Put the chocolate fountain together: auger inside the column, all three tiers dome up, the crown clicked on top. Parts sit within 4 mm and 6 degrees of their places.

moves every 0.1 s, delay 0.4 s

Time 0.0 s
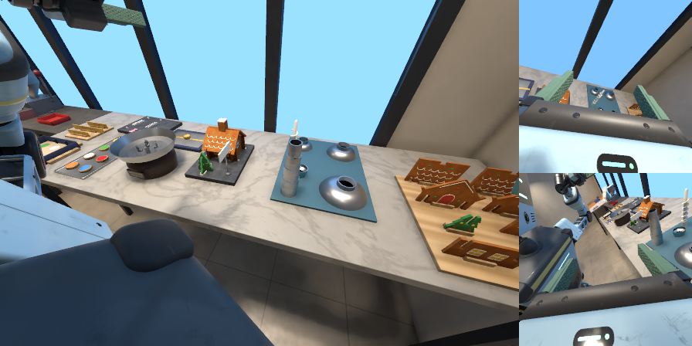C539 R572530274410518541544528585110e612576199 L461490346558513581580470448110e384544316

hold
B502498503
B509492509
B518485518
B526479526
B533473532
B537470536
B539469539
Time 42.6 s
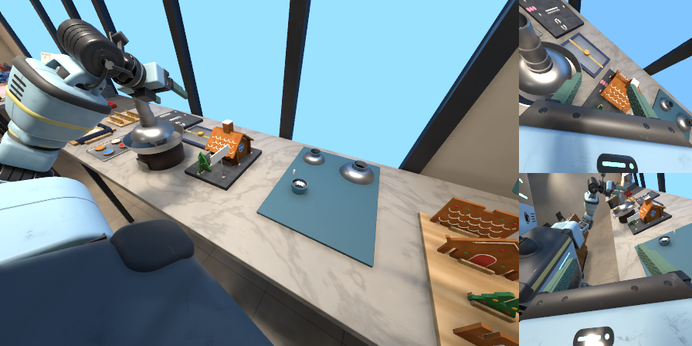C539 R572530274410518541544528585110e612576199 L437538389520560578597479491081e382557312

L528491497503502490500e507503507
L529490495502502490500e509501509
L529489494502503490500e508500508
L530490494502503490500e508500508
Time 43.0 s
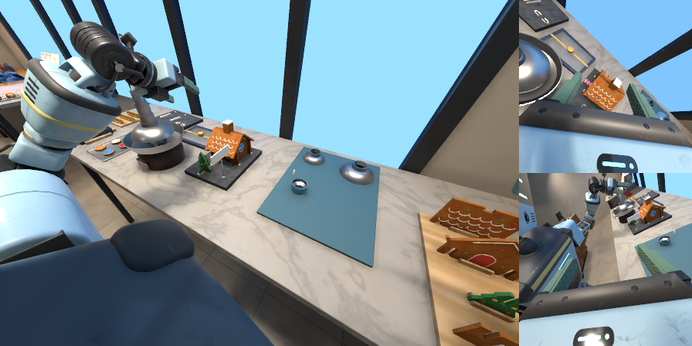C539 R572530274410518541544528585110e612576199 L449535389530553580593464488081e385559315

L530490494501504491500e509500509
L529491493501505492500e512499510
L529494493501505495500e510499509
L528498493500506497500e511498509
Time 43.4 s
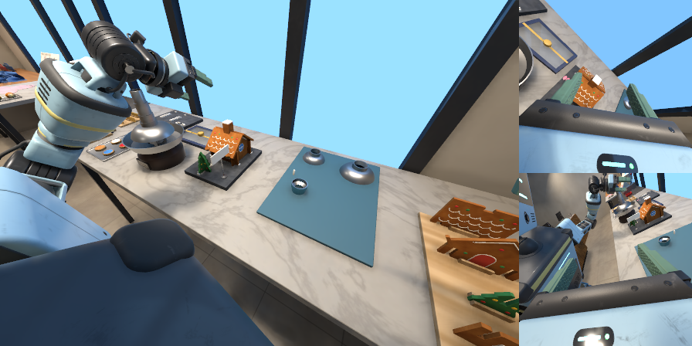C539 R572530274410518541544528585110e612576199 L460531387539546580587453484081e388558318

L527500494500507500500e510497509
L526504496500507503500
L524507497501507505500
L522509497501507507500e511495508
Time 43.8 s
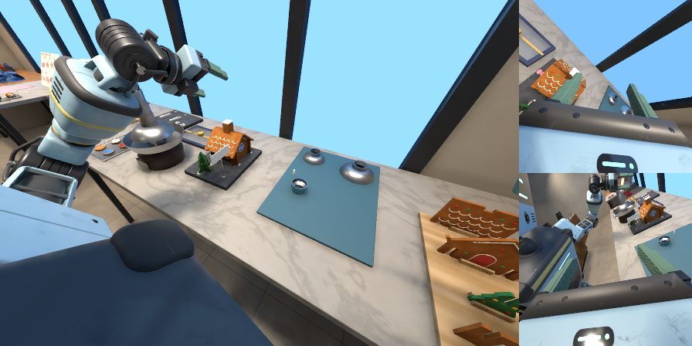C539 R572530274410518541544528585110e612576199 L473528384549541577581445478081e393557322

L520511498500507508500e508492507
L519510498501507508500e507491506
L518511498501507509500e507493506
L517510498501507509500e507492506
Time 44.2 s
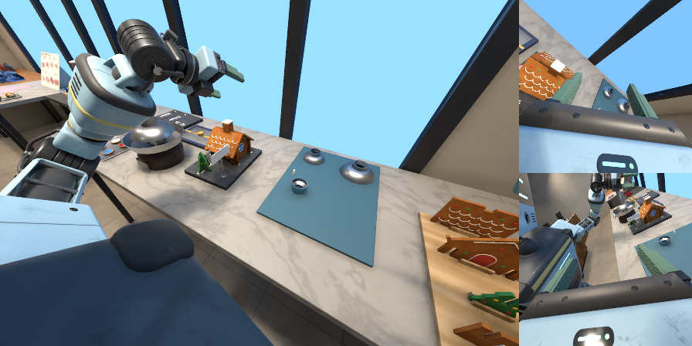C539 R572530274410518541544528585110e612576199 L484530382554543572581449470081e398555326

L515510498501506509500e508492506
L513508498502506509500e507491505
L512508499502506508500e506491504
L511508499502505508500e506490504
